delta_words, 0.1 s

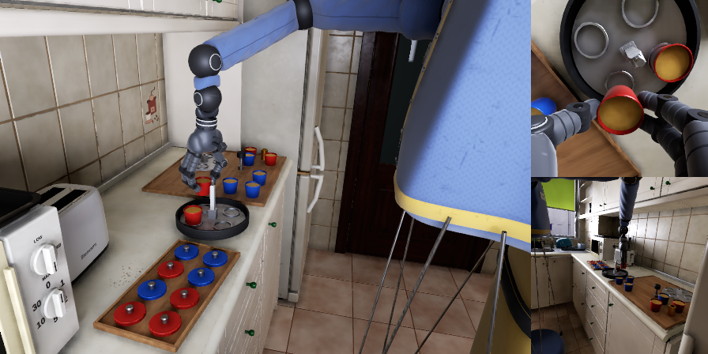R -172 455 1061, -8 99 8, -73 0 -69, 42, tips 0 -34 176, 15 31 178, -15 32 178. Base. Camera 1462, 2 38 93, 100 -4 0

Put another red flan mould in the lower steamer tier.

R right 2 down 18 near 2 tipaway 0 close 15t500512497i500492498m500490498 B500500500
